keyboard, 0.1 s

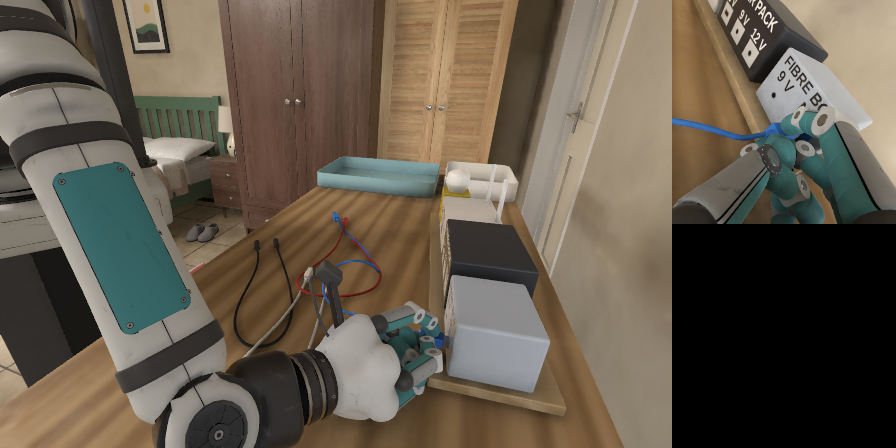R 112 281 299, 83 17 52, 47 28 -84, 22, tips 0 32 91, 11 -6 144, -2 -9 124, 8 -13 108, -12 -2 144. Base. Camera 1162, 0 40 92, 100 -1 0

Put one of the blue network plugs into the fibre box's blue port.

> s1 z8
